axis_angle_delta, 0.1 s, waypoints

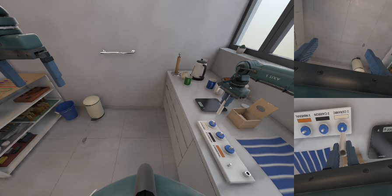R 534 -453 235, 0 -1 -100, 99 15 0, 16. L 379 317 461, 0 0 -100, 0 100 0, 110. Base. Camera 116 -1 606, 79 -1 -62, -1 -100 0

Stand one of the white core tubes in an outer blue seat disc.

right position: 0.0 0.0 -2.0; rotation: 0.37 -0.06 0.93 0.9; gripper: 0.8
left position: 0.0 0.0 0.1
base: 0.0 0.0 0.0
